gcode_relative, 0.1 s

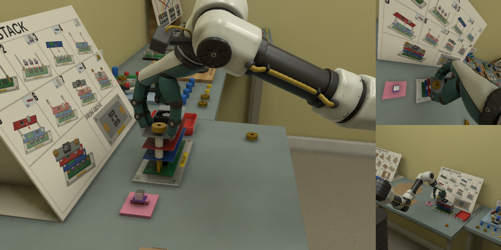R 659 -240 107, 0 0 -100, 77 -64 0, 44, tips 15 17 124, 23 76 125, 7 76 125, -10 40 66, -21 39 60. Base. Camera 613 376 372, -1 -92 -40, -100 -1 3

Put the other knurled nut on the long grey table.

G91 G1 X0.0 Y0.0 Z0.0 A0.0 B0.0 C0.0 S39.4
M100 (thumb) 0.0 4.0 0.0
M100 (index) -0.5 -3.9 0.0
M100 (middle) 0.0 -3.6 0.6
